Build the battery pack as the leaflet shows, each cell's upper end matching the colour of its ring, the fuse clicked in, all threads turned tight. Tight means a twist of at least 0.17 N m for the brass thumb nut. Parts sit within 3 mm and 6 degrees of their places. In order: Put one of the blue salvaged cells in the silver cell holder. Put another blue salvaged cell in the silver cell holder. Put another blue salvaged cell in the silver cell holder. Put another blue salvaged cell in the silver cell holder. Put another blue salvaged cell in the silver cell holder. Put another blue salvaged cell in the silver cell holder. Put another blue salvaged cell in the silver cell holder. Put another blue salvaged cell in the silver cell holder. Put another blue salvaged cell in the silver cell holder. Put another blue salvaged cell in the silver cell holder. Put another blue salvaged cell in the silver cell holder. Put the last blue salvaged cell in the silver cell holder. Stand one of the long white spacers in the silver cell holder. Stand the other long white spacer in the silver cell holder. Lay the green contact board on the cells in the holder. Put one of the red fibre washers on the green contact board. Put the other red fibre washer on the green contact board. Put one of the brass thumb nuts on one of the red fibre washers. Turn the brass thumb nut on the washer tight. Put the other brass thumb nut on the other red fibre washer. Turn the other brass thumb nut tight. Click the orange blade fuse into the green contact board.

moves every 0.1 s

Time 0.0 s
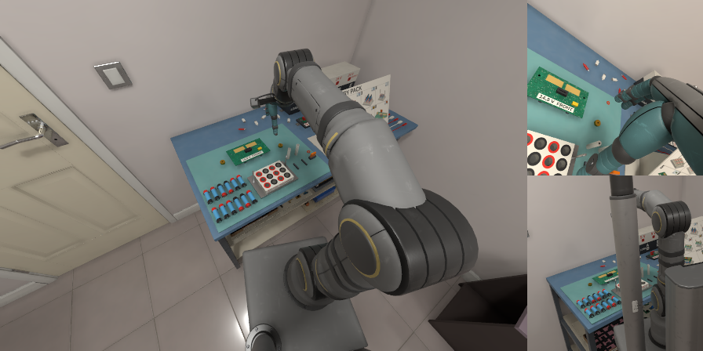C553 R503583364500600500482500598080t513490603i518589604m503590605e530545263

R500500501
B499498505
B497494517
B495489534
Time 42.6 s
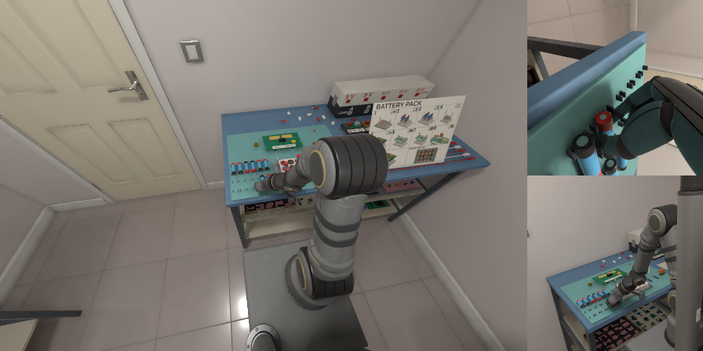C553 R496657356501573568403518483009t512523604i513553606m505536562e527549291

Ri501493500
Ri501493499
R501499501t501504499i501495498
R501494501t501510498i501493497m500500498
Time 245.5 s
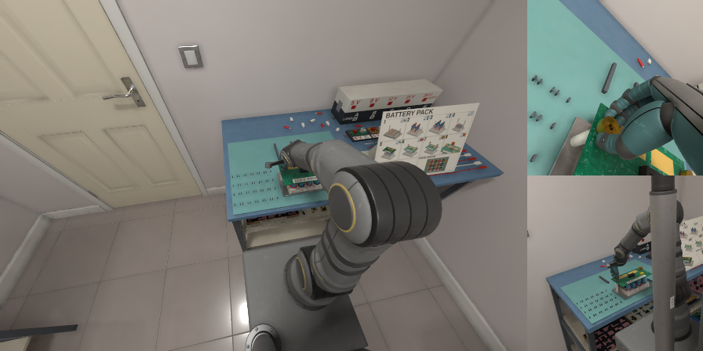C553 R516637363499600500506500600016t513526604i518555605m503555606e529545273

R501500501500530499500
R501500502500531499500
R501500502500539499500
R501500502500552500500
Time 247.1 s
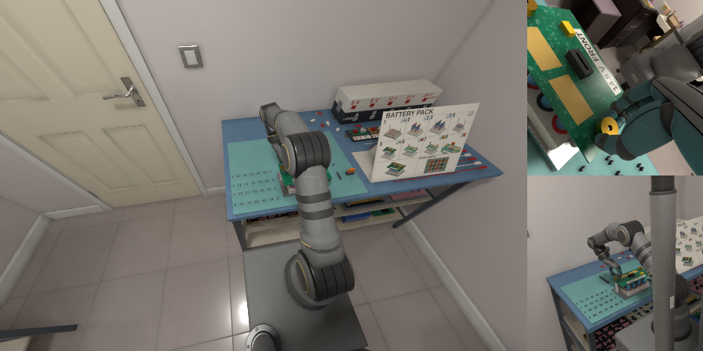C553 R517637363500600500544500410016t513525604i518554605m503554605e518566313

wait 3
R501499500
hold
hold
Rt502511497i499494498m500496498
R501499500500501500500t500503499i500498499m500499499
Rt500499500i500501500m500501500
R501499500500496500500t500499500i500501500m500501500
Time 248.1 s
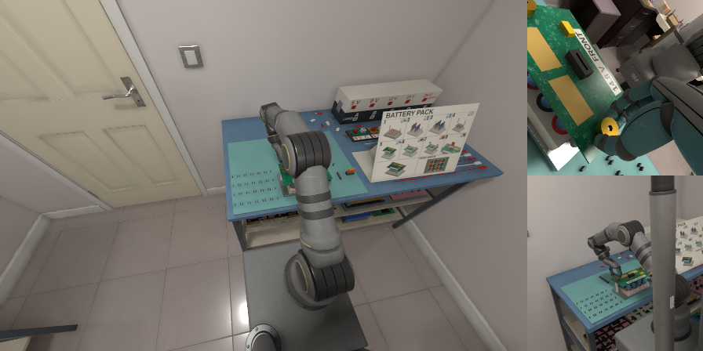C553 R517637363500600500543500410019t513523604i519555605m503555605e518566313

R500499500500475500500t500498500i500502500m500502500
R500498499500452500500t500498500i500503500m500502500
R499498499500436500500t500496500i500504500m500504500
R500498499500432500500i500502500
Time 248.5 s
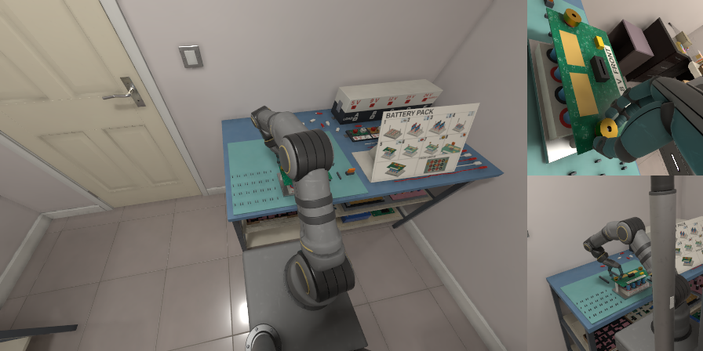C553 R517636363500600500581500442025t513520604i519558605m503558605e517561307

R500499500500431500500i500501500m500504500
R500499500500432500500i500501500
R500500500500432500500
R501500500500432500500i499502500
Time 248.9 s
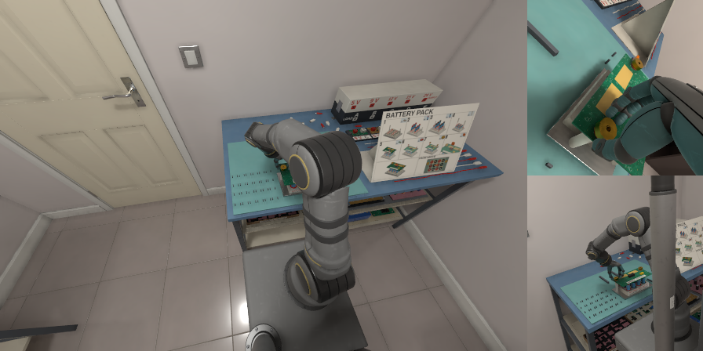C553 R517636363500600500599500516029t513518604i519560605m503561605e520550291

R501500500500432500500
R500500499500435500500
R500499499501446500500t500499501
R500499500501459500500
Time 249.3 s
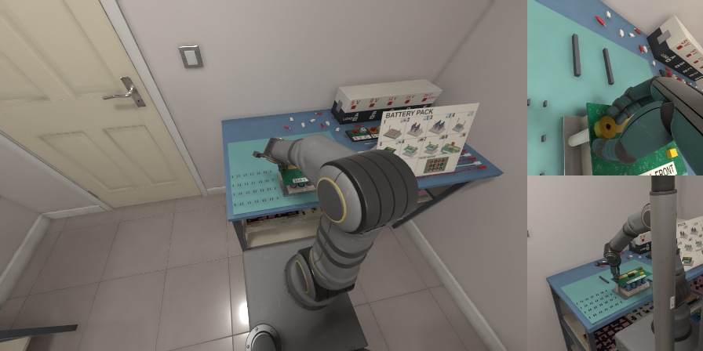C553 R517636363500600500545500589030t513518604i518561605m503561605e527545276

R500500500500467500500
R500501500499470500500
R501500501500472500500
R501500501500475500500
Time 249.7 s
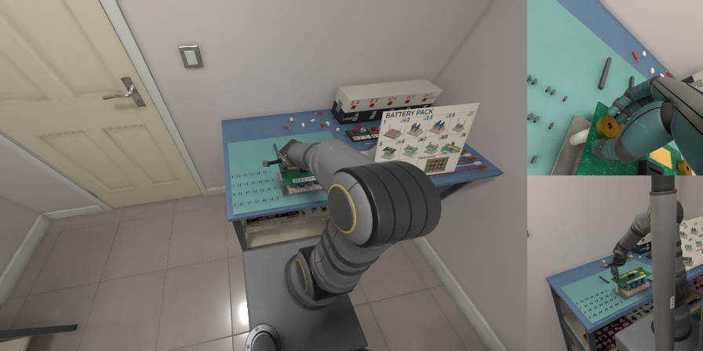C553 R517636362500600500506500600031t513517605i518561605m503561605e529545273

R501499501500477500500
R501499501500478500500
R501500501500478500500
R500500501500478500500
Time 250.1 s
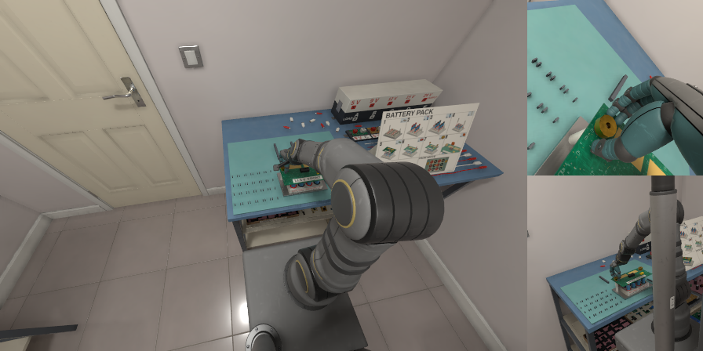C553 R517636363500600500477500597031t513517605i518561605m503561605e530545273

R500500501500474500500
R499499501500462500500
R499499501500451500500
R500499502501441500500
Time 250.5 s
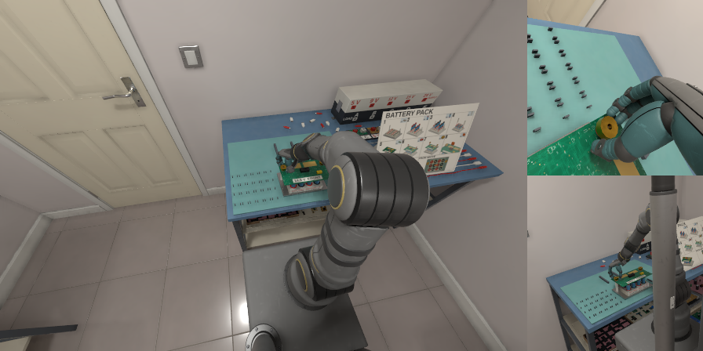C553 R517636363501600499437501578031t513517605i518561605m503561605e530546280

R500500501500436500500
R500500501500433501500
R500501500499432500500
R500501500499431500500
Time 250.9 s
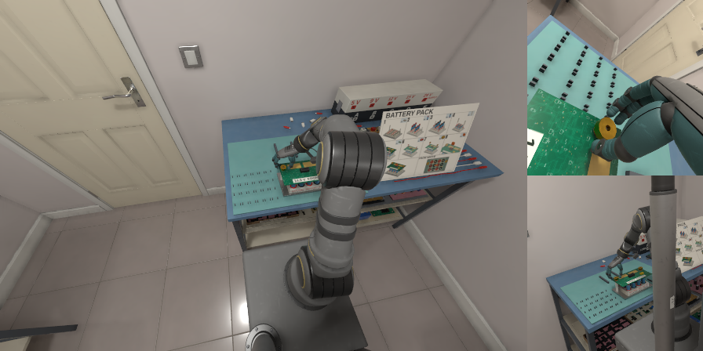C553 R517636363501600501400501504031t513517605i518561605m503561605e530552297

R500500500499431500500
R500499500499432500500
R500499500500433500500t500503500m500498500
R500500500500433500500t500506500i500497501m500495500
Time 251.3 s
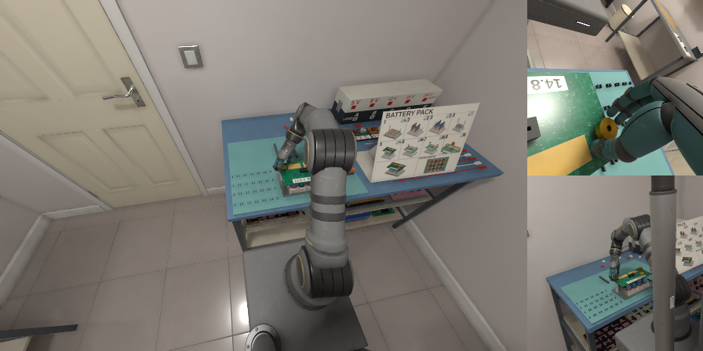C553 R517636363500600500434501425030t513518605i518561605m503561605e528563311

R500500500500434500500t500507500
R500499500499452500500t500506499i500496500m500495500
R500499500499476500500t500503500i500494500m500495500
Rt499500500i500494500m500495500
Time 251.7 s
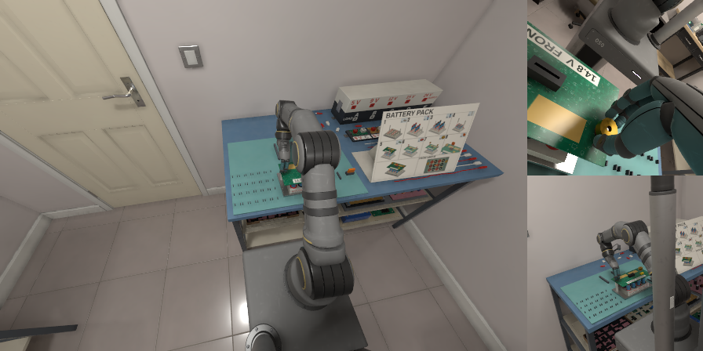C553 R517636363500600500493500400020t514523605i518557605m503555605e524567315

Ri500495500m500495500
Rt499504498i500498499m501499499
Rt500512497i500495498m501498499
R500500501501502500500t501519495i500491497m501496498
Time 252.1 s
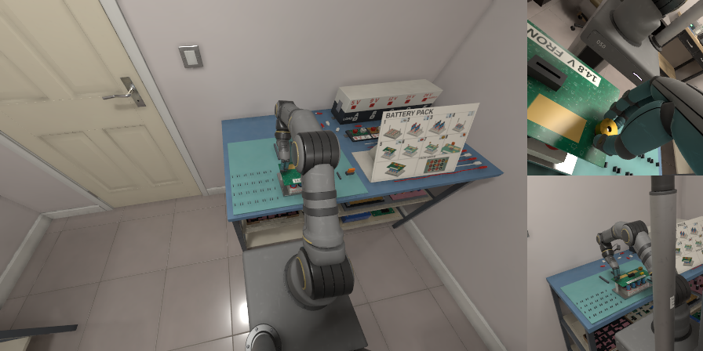C553 R517636363500600500493500400017t514523605i518554605m504554605e524567315

R500500500501519500500t501520494i499489497m500494498
R500500500501542500500
R500500500500559500500i499489496m500493497
R500500500500565501500
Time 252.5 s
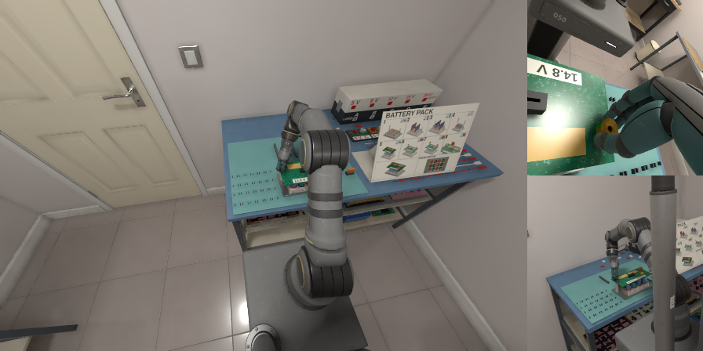C553 R517636363501600500442501418016t514525605i518553605m503553605e528565313

R499500500500565501500
R500500501500565501500
R500500501500565500500
R500500501500566500500
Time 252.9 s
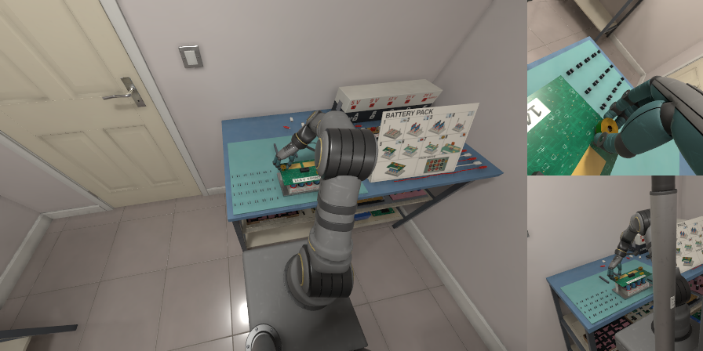C553 R517636363500600500401500490016t514525605i518553605m503553605e531555302

R501500500500566500500
R501501500500565500500
R501501500500565500500
R502501500500564500500
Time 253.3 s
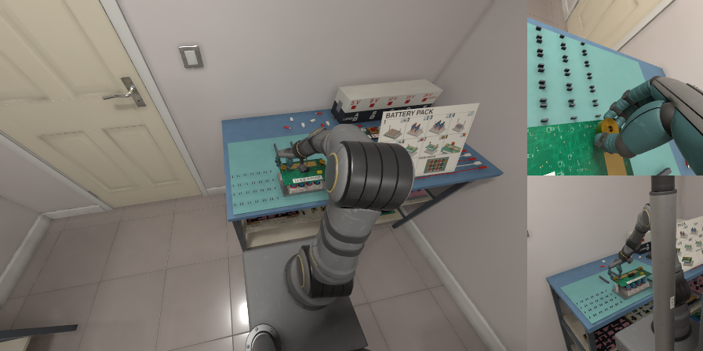C553 R517636363500600500427501568016t513525605i518553605m503554605e531547285

R502501501501552500500
R502501501501536500500
R502501501500525500500
R502501501500521500500
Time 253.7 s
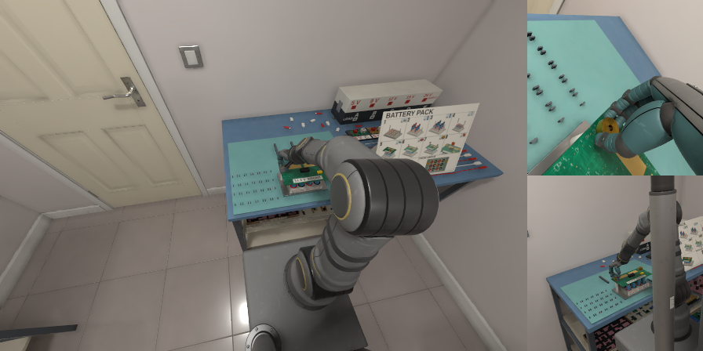C553 R517637363499600500467500594016t514526604i518554605m503554605e530545275

R502501500500520499500
R502501500500520499500
R502501500499520499500
R502501500499520500500
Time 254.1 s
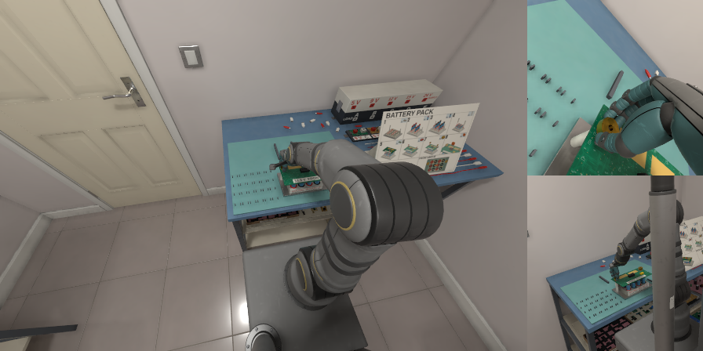C553 R517637363500600500493500600016t513526604i518554605m503555605e530545273

R502501500499520500500
R503501500500521499500
R503501501500521498500
R503501501500521498500
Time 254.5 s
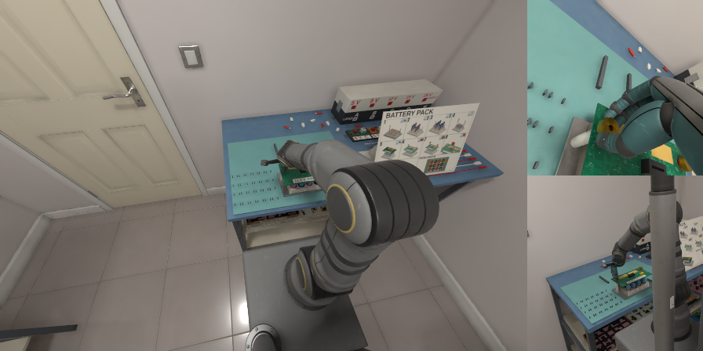C553 R516637363499600501519500598016t513526604i518554605m503555605e529545273

R503501501499526499500
R503502501499541499500t503516495m500491497
R503502501499556499500
R503502501500564499500
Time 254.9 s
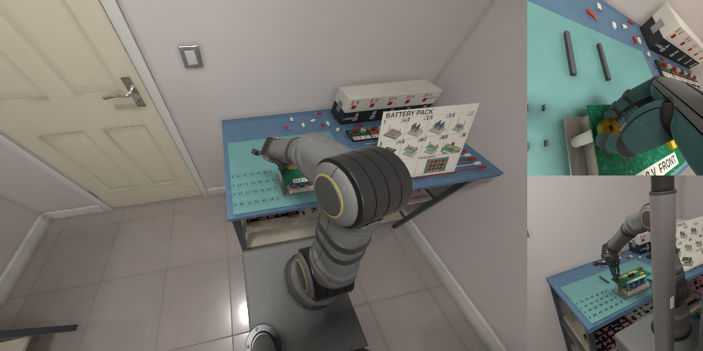C553 R517637363499600500568501573016t512526604i518554605m503555605e526546279

R503502500500559499500
R502501499499538498500t505517494
hold
R502501499499504499500
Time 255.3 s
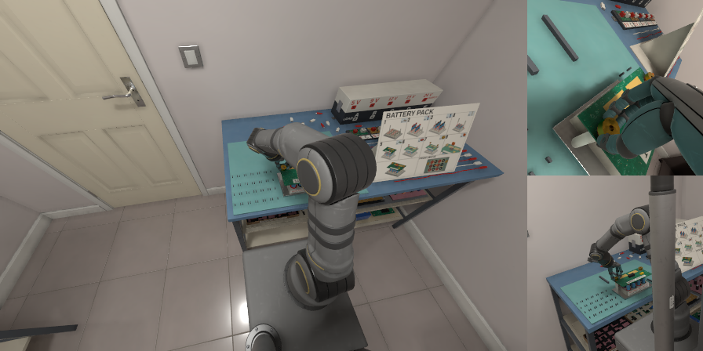C553 R517637363500600501593500538015t511526604i519553605m503555605e522549289

hold
R503501499499501499500t508517495
R502502498499514499500
R502502498499533499500
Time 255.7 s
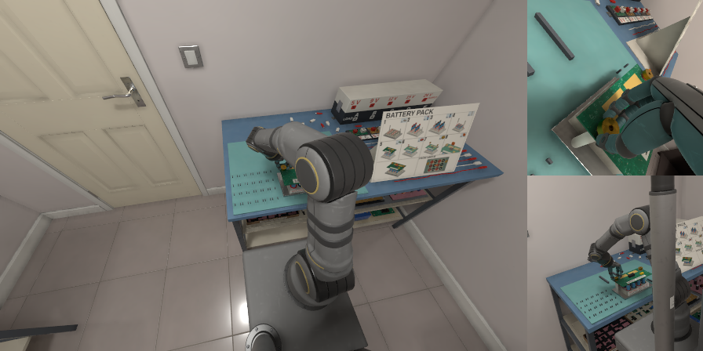C553 R517637363499600501596500528015t512525604i519553605m503554605e522550290

R502502498499534499500
R501502498499521499500
Rt508518494
hold
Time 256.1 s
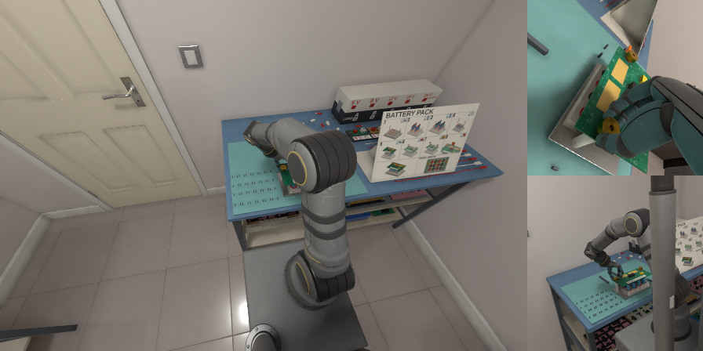C553 R517637363500600502600500503016t512525605i519553605m503554605e519553296

hold
R501502497498520500500
R501503497498536500500
R501503498498533500500
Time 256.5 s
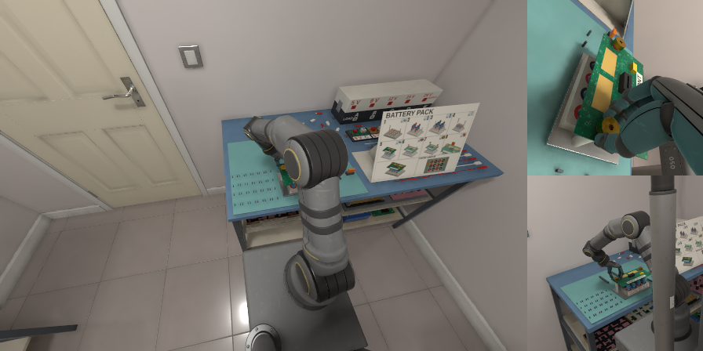C553 R517637363500600501597500476016t513525605i519554605m503553605e518555300

hold
hold
hold
R501502500499520499500
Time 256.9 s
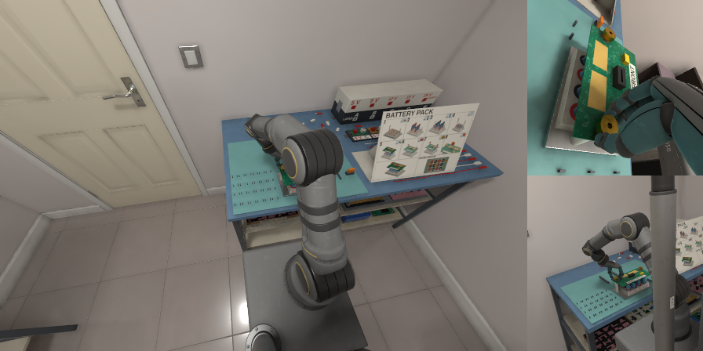C553 R517637363500600501595501469016t513525605i519555605m503552605e518557302

R501502501499536500500
R502502501499532500500t508518494i498486496m501495498
R502502501499516500500
hold
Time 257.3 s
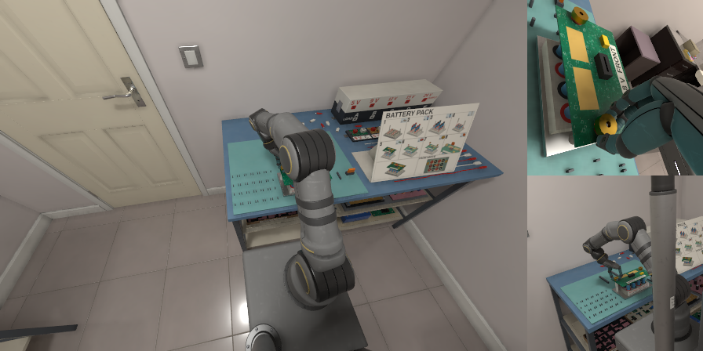C553 R516637363499600501579501439014t511525604i518555606m504550604e517561307

hold
Rt510518493m499500500
hold
hold
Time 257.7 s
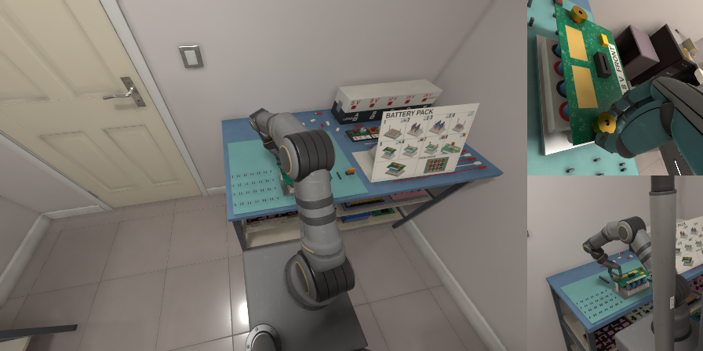C553 R516637363499600501578501438013t514526604i517555606m503549603e517561308

Rt509517494m500499499
hold
hold
hold
hold
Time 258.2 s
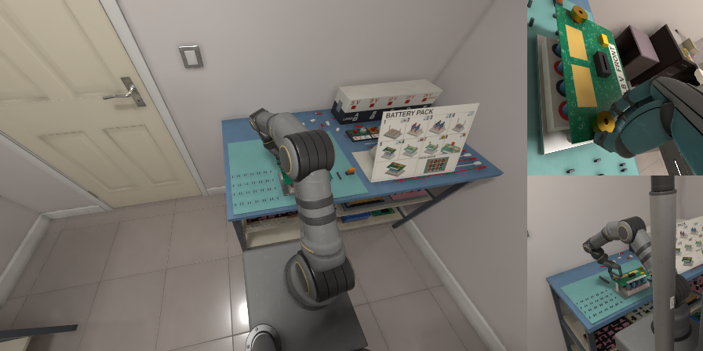C553 R516637363500600501578501438013t515526604i517555606m503548603e517561308

hold
Rt506515495i499486496
R502500501500500499500t503507498i500493498
R502499501t499500500i500501500
R502498502t500499500m500501500
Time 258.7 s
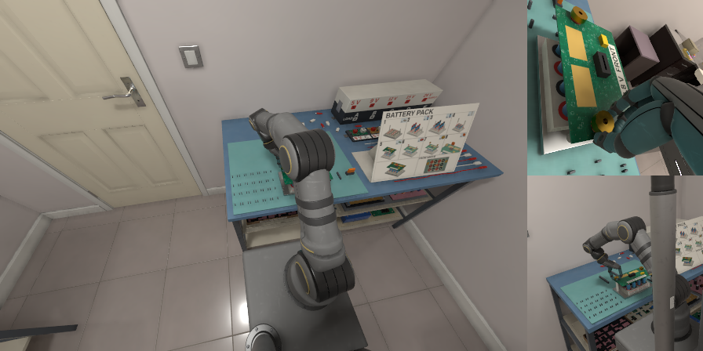C553 R517637363500600501578500438014t515525604i518557606m503548603e517561307

R503497503499500500500t500499500i500502500m500502500
R504496503499502500500t501498500i500502500m500503500
R504495504499499500500t501497500i500503500m500504501
R503494503500478500500t500493500i500505500m500510502
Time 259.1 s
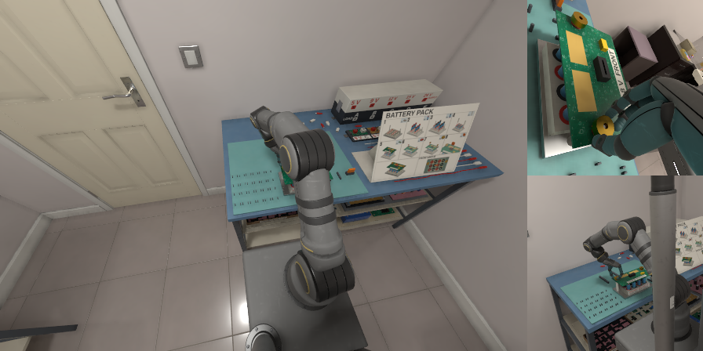C553 R518636364500600500579500439021t515521605i518559606m503552603e517561308

R502493501500453500500t499493500m500511502
R500493500500436500500t498496500m500510502
R500494500500431500500i500500499m500505501
R500495500500431500500
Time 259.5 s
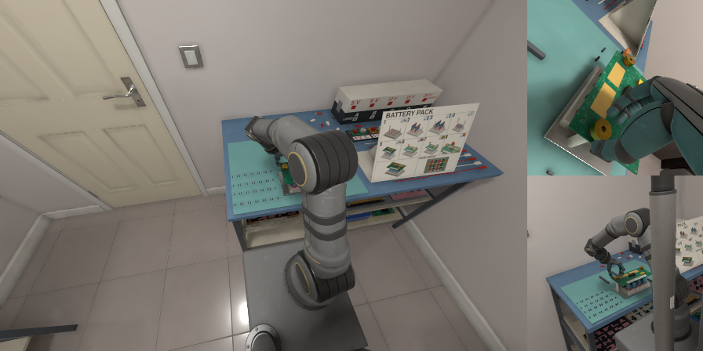C553 R518634364500600500599500515033t513516605i518562605m503562605e519553295

R501495499500435499500
R504491500500455499500
R510487501500476500500
R528489504500485500500
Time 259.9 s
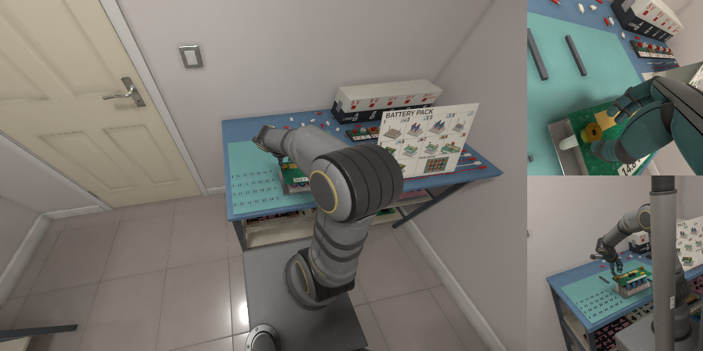C553 R519631364500600500579500562033t513516605i518562605m503563605e525546281

R548494506500484500500t500504500i500498500m500497500
R564500508500479500500t500506500i500496500m500495500
R569503508500476501500m500495500
R564505507500477500500i500496500m500496500
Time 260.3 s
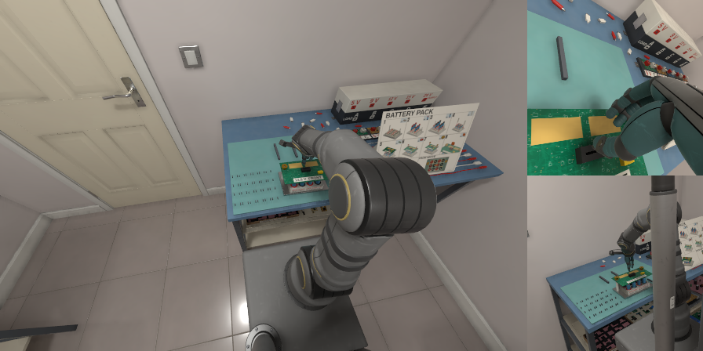C553 R543630367499600500557501582024t513522605i518558605m503558605e529545275

R555504507500479500500t500504499i500498500m500499500
R549504506500481499500t499501500m500499500
R548503506500482499500t500503500i500499500m500498500
R547503506501482499500t500509498i500494499m500496499
